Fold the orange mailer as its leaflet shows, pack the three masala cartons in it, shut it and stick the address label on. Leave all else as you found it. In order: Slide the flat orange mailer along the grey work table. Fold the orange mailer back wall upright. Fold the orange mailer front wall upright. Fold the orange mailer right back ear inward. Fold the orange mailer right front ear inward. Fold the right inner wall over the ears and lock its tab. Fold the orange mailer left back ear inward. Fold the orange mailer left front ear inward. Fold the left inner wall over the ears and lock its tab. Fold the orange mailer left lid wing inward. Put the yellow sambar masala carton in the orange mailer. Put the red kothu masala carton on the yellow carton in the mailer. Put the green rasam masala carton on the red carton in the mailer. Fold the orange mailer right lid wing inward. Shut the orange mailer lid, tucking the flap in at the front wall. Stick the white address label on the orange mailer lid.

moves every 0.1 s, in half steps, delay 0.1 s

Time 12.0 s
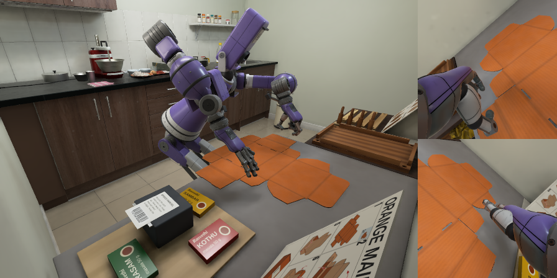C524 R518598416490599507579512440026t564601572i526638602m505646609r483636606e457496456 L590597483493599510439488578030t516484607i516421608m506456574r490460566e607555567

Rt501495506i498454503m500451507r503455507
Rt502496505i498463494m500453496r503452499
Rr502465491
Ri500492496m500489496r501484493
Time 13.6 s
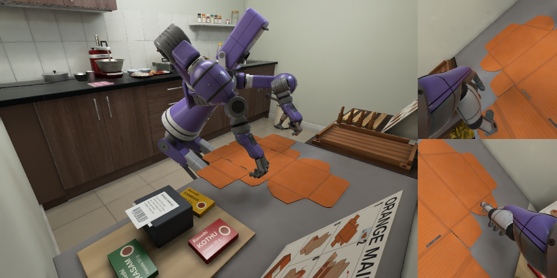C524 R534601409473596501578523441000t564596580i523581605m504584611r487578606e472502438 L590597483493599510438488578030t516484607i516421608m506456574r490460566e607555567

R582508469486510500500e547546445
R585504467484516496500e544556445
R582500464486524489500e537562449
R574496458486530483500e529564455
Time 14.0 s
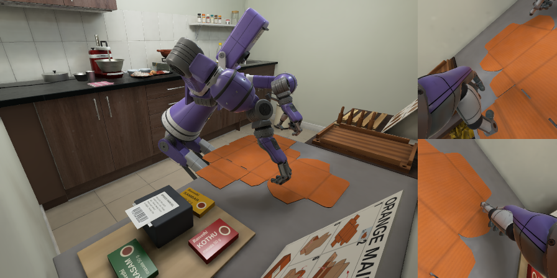C524 R552602401474597495570515430000t564596580i523581605m504584611r487578606e482513427 L590597483493599510438488578030t516484607i516421608m506456574r490460566e607555567

R563494455485534479500e520566461
R548490449486538477500e513564468
R534486447487542476500e506566472
R519486445490542476500e499558479
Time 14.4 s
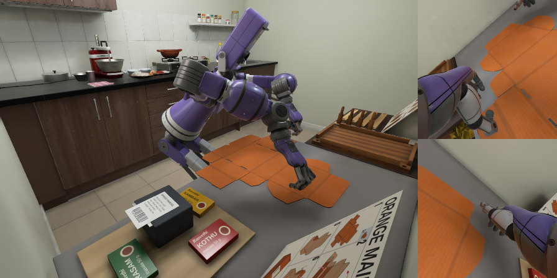C524 R564600391488599491548498412000t564596580i523581605m504584611r487578606e486527419 L590597483493599510438488578030t516484607i516421608m506456574r490460566e607555567

R505486445492542477500e497554483
R495488449492538480500e492542489
R488490456493532484500e492538491
R488492467494526489500e494526494
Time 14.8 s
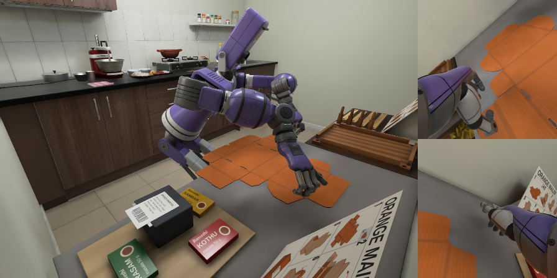C524 R564598380499599488523489403000t564596580i523581605m504584611r487578606e485535417 L590597483493599510439488578030t516484607i516421608m506456574r490460566e607555567

R489496477496518493500e497516497
R494498489497508497500e499508499
hold
hold
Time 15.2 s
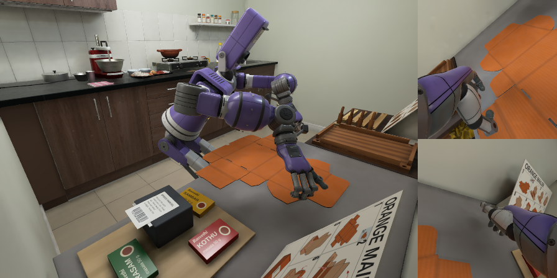C524 R562597376502599486512486402000t564596580i523581605m504584611r487578606e484539416 L590597483493599510438488578030t516484607i516421608m506456574r490460566e607555567

R500500500
hold
B499499501
B496496507
B491492515
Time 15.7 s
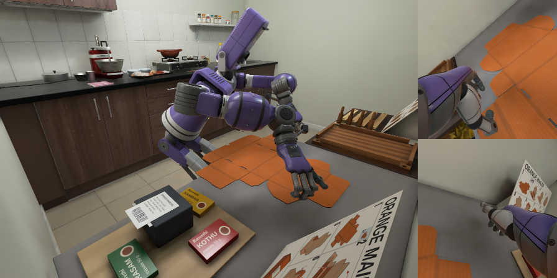C524 R562597376502599486512486402000t564596580i523581605m504584611r487578606e484539416 L590597483493599510438488578030t516484607i516421608m506456574r490460566e607555567

B486486525
B481481534
B476476543
B472472550
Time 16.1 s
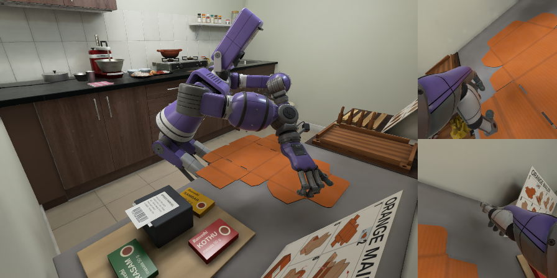C524 R569597380503599486522486404000t564596580i523581605m504584611r487578606e487539411 L586597489492599509431488571030t516484607i516421608m506456574r490460566e594555575

B470469555
B468466560
B465463565
B463461568
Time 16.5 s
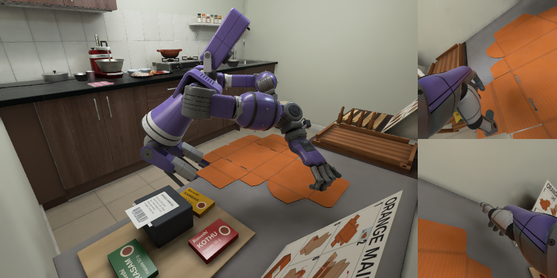C524 R578597387505599486537486408000t564596580i523581605m504584611r487578606e491539406 L578597497491599507421488560030t516484607i516421608m506456574r490460566e576555582

B463460570
B463460570
B463461569
L500500500 B464463566
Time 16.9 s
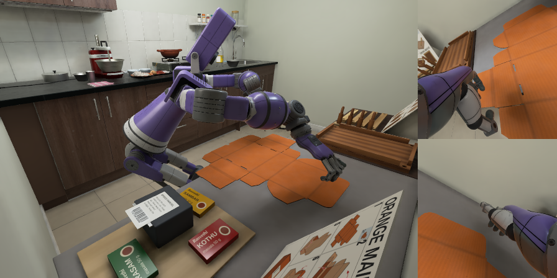C524 R589597399508599488557486419000t564596580i523581605m504584611r487578606e502539397 L564597506489599505409488540030t516484607i516421608m506456574r490460566e539555589

B466464563
B469467559
B472471552
B475474547
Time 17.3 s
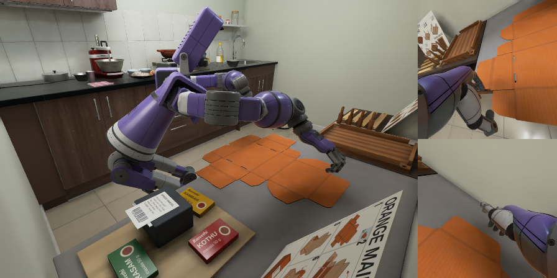C524 R595597409510599490569486429000t564596580i523581605m504584611r487578606e508539394 L553597510489599503404488525030t516484607i516421608m506456574r490460566e518555589

B479478539
B484484529
B488489521
B493494512
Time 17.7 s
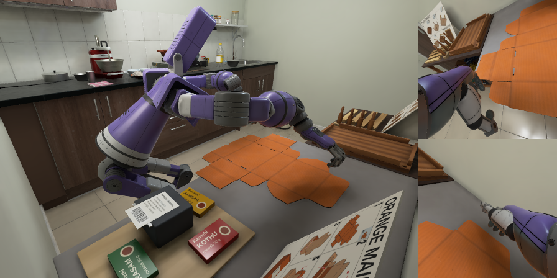C524 R599597416511599491577486437000t564596580i523581605m504584611r487578606e515539391 L545597513488599502402488514030t516484607i516421608m506456574r490460566e499555586

hold
hold
hold
hold
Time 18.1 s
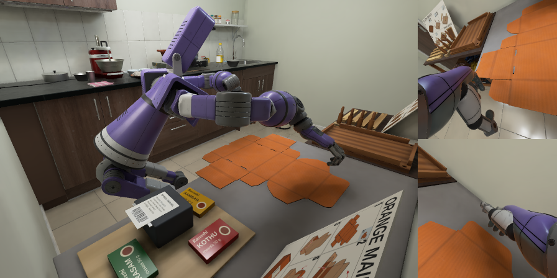C524 R599597417511599491577486438000t564596580i523581605m504584611r487578606e515539391 L545597513488599502402488513030t516484607i516421608m506456574r490460566e498555586

hold
L504508490499514504500t499506507i499495508
L511514480494530508500t499510513i499490516
L516516476491536508500t499512515i499490516
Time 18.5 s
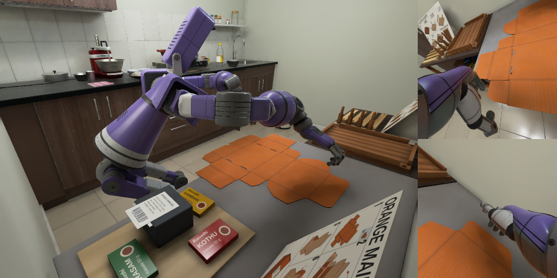C524 R599597417511599491577486438000t564596580i523581605m504584611r487578606e515539391 L546599511485599502404485524038t515489614i515415616m506456574r490460566e498556585

L517512477489536506500t500506510
L520512478486536503500t502502505i501499503
L524510479484534498500t503501501
L528508480484532496500
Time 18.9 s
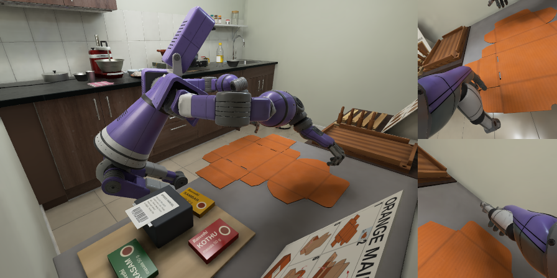C524 R599597417511599491577486438000t564596580i523581605m504584611r487578606e515539391 L550601506483598497414486550048t517496625i515410626m506456574r490460566e499562583

L533504479483532491500t500502500
L537502480482530487500t498501500
L543502486480526483500
L548500489482524479500
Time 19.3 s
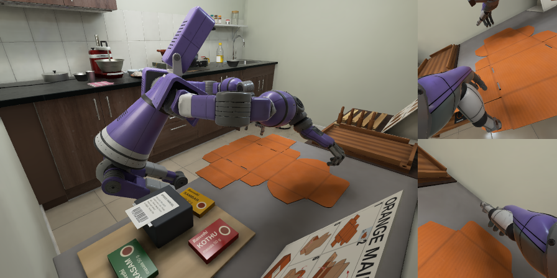C524 R599597417511599491577486438000t564596580i523581605m504584611r487578606e515539391 L558602501489599487427501568049t516497624i515410626m506456574r490460566e499568581

L554496492482522476500
L559496495482518470500e499524490
L564496502485514467500
L565494509486508466500
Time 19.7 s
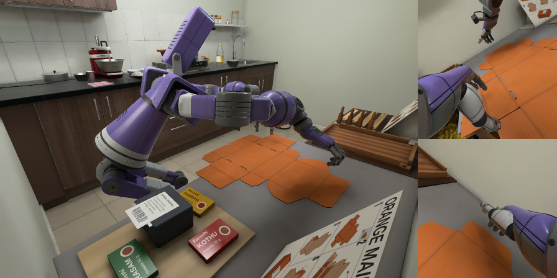C524 R599597417511599491577486438000t564596580i523581605m504584611r487578606e515539391 L571601500507597475440524576049t516497624i515410626m506456574r490460566e499573578

L564496513488504467500
L541498513493502479500
L513500504499500490500
hold
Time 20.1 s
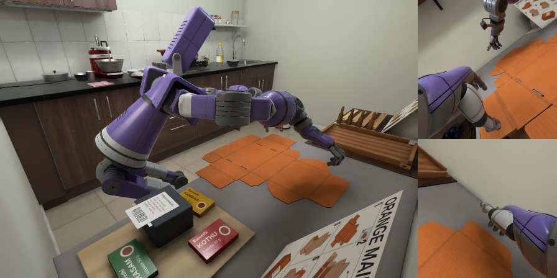C524 R599597417511599491577486438000t564596580i523581605m504584611r487578606e515539391 L581600502521593470446537576049t516497624i515410626m506456574r490460566e499577576

L500500500
hold
R504502496 L500502500
R521508476 L500516497
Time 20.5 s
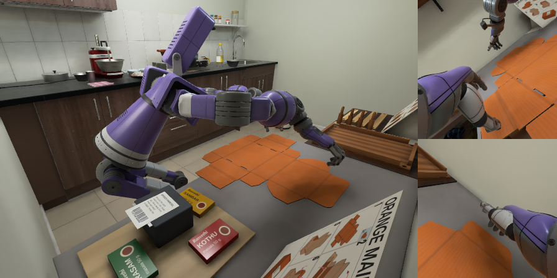C524 R599597417511599491577486438000t564596580i523581605m504584611r487578606e515539391 L581600502522593470446538576049t516497624i515410626m506456574r490460566e499577577

R540516455499500499500 L503530497500502503500
R547526445 L503530497
R546534447497500497500 L501520499
R540546455 L499512501
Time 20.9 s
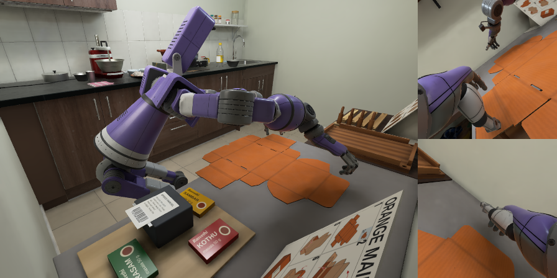C524 R608602406512599490577485438000t564596580i523581605m504584611r487578606e518539393 L581606501521593469447537576049t516497624i515410626m506456574r490460566e499580575

R533554462499502496500 L499508501
R520550478 L501504501
R510540490
R503522497 Lt499500500
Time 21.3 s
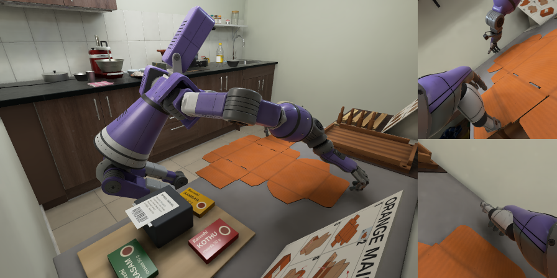C524 R613613401513599489576483437000t564596580i523581605m504584611r487578606e522540397 L581606502521593470447537576049t516497624i515410626m506456574r490460566e499580575

R500508500
R500502500
hold
Lt498500500
L500508500499500499500
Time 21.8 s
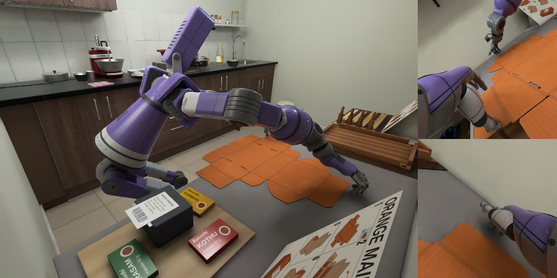C524 R613614401513599489576483437000t564596580i523581605m504584611r487578606e523540397 L581606502521593470447537576049t516497624i515410626m506456574r490460566e499580575

L501512499
L501516499499502499500
L501516499
hold
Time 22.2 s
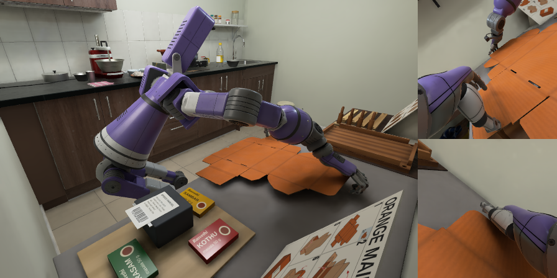C524 R613614401513598489576483437000t564596580i523581605m504584611r487578606e523540397 L581607501521593469447537576050t515498624i515410626m506456574r490460566e498581575

hold
hold
R499502501
R490502513 Lt498499501
R480502525t501499500
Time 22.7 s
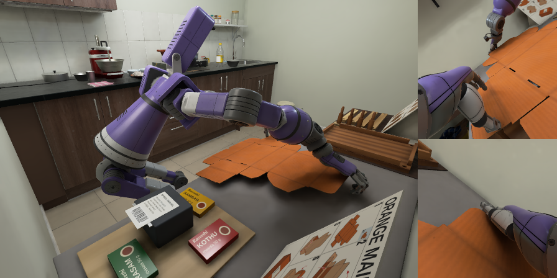C524 R613614401514598489576483437000t564596580i523581605m504584611r487578606e522540396 L581607501521593470447537576050t515498624i515410626m506456574r490460566e498581575

R476500530
R474500528 Lt497499500
R484502518499498501500t500500499
Rt499500500 L503514500
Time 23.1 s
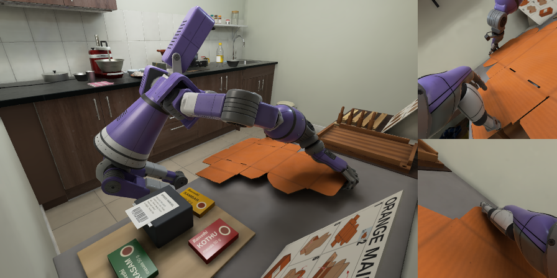C524 R607613407514598489576482437000t565595580i523582605m504584611r487578606e520541395 L581607501521593470447537576049t515497625i515410626m506456574r490460566e499581575

Ri500498500
hold
hold
L501508501497500497500t498498499
Rt501500501i500498500 L500504503
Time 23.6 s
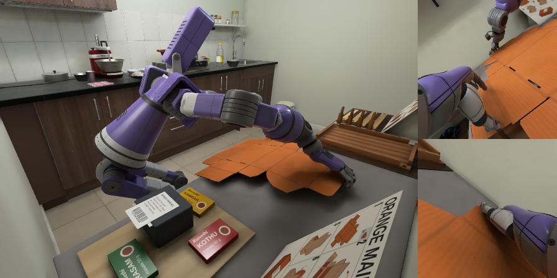C524 R607614407513598489576483438000t564596579i523581605m504584611r487578606e520541395 L581607501521593470447537576050t515498625i515410626m506456574r490460566e498581575

L500498503
L501494499499500499500t498498500
L511496489508500506500
L519502482520500514500t500499501e536454459
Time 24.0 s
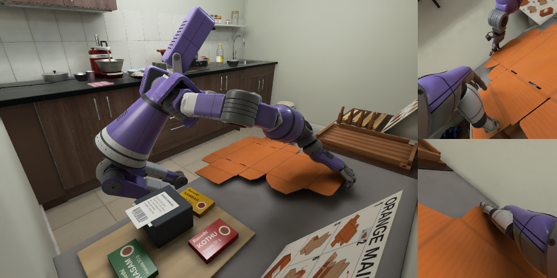C524 R607614407513599489577483438000t565596580i523580605m504584611r487578606e520541395 L581607502521593470447536576048t513496624i515410626m506456574r490460566e500579573

Rt501499500 L523506478527500519500t502501501e541444442
L524506479530500519500e539440431
Rt500500499i500501500 L524506479530500519500e536436417
Rt499500499 L521506482525500517500e528442411
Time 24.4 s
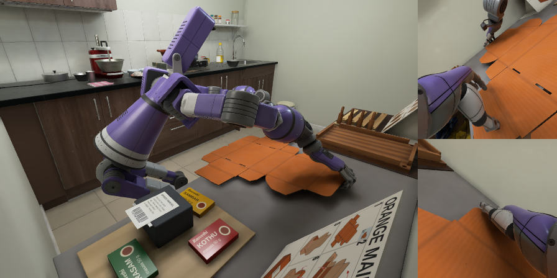C524 R607614407513598489577483438000t565595580i523580605m504584611r487578606e520541395 L585608498509599486444516581049t514497625i515410626m506456574r490460566e506570563

L513508490515500510500e515466441
L506510497e506484477
L501508501e501498499
Li499500500e500502500
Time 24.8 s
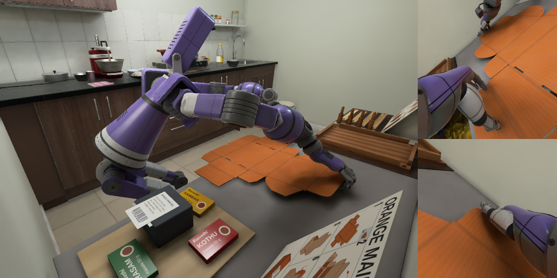C524 R607614407513598489577483438000t564595579i523580605m504584611r487578606e520541395 L588610496501600498443502582049t515497625i516410626m506456574r490460566e510562551

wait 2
Lt500501500
Lt500496500i500505500m500500499r500500499
L500506500501498501500t501491500i501510500m500500497r500500497
L501512499504498501500t501488500i501513500
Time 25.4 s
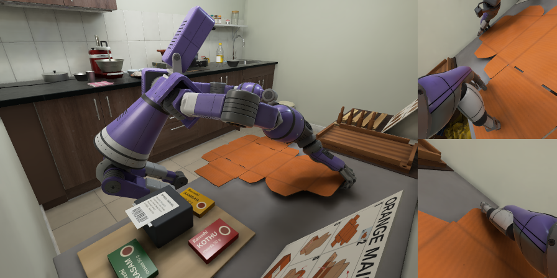C524 R607614407513598489577483438000t564595579i523580605m504584611r487578606e520540395 L588610496501600498443502582049t515497625i515410626m506456574r490460566e510562551

L501518499504500501500t501490500i501508500m500500497r500500497
L500522500t500494500i500502500m500500497r500500497
L500526503t500499500i500498500m500500497
Lt500501500i500497500m500500497r500500497
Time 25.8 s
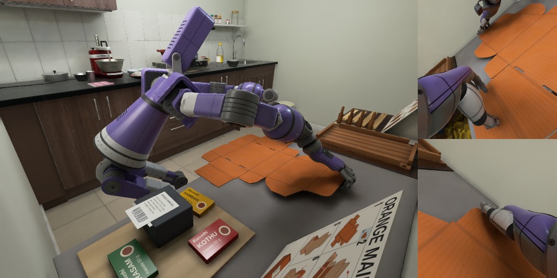C524 R607613407513598489577483438000t564595579i523581605m504584611r487578606e520540395 L588611496501600500443500582040t515491625i515417625m506456570r490460562e510562549

Lt500502500i500496500r500499498
Lt500503500i500495500m501500500r500499500
Lm500500502r500500502
R500498503503502503500 L499528501t500504500i500494500m500500503r500500503
R497490508507502507500 L499530501
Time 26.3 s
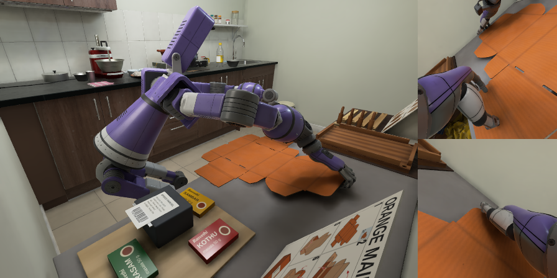C524 R607613407513599489577483438000t564595579i523581605m504584611r487578606e520540395 L588611496501600500443500582040t515492625i515417625m507456569r490459561e510562549

R496472513510502510500 L500532503m500500502r500500502
R494450514510500510500i500499500 Li500493500m500500502
R491434514507500507500 Lt500504500r500501502
R491430514504500507500i500497500
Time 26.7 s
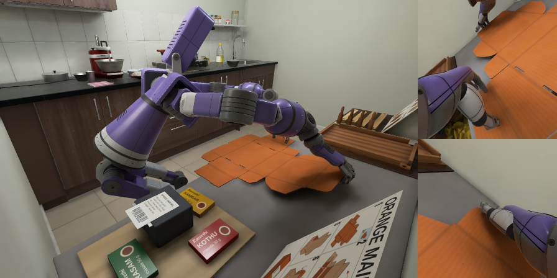C524 R605605410507600496577492436000t564595579i523582605m504584611r487578606e518538393 L588611496501600500443500582040t515492624i515418625m506456572r490459563e510562548

R490432515506498509500 Lm500500501
R486434520506498509500i500497500
R484440521504500507500
R484440521504500507500
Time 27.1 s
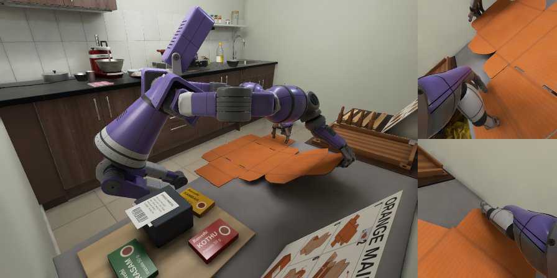C524 R602591413502600500577499436000t564595579i523581605m504584611r487578606e516535392 L588611496501600500443500582040t515492624i515417625m506456573r490460565e510562548

R480434525507500510500
R473424535510500513500
R466422542511500514500
R461426546510500516500
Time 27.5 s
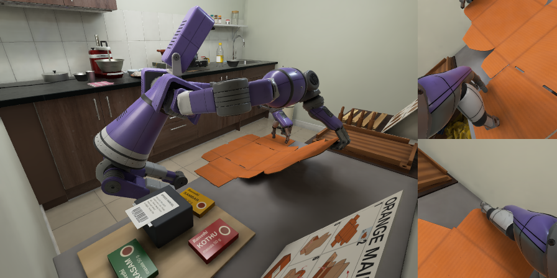C524 R597577419496600505577506436000t564595579i523580605m504584611r487578606e515531393 L588611496501600500443500582040t515492624i515417625m506456573r490460565e510562548

R459432549510500516500 Lm500500501
R456434555513500516500i500499499
R451440559513500516500
R450448560513500516500
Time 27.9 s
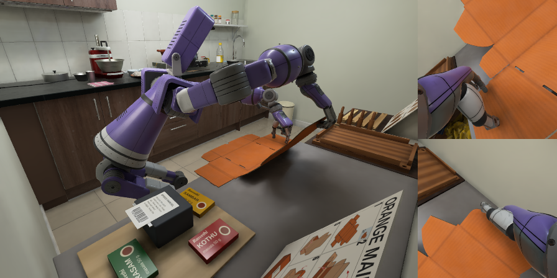C524 R586562430485598513576520437000t564595579i523580605m504584611r487578606e514523396 L588611496501600500443500582040t515492624i515417625m506456573r490460565e510562548

R447456563511500514500
R447462563511498514500i501500499
R444470566513498516500e501480516
R444476566513500516500
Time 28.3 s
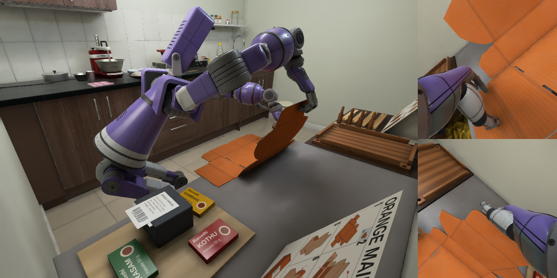C524 R574551443476595521573532440000t564595579i523580605m504584611r487578606e513516399 L588611496501600500443500582040t515492624i515417625m506456574r490460565e510562548

R444482566511500517500
R443488567513500516500i500499500
R443496567510498513500i499499501
R443504567504496507500
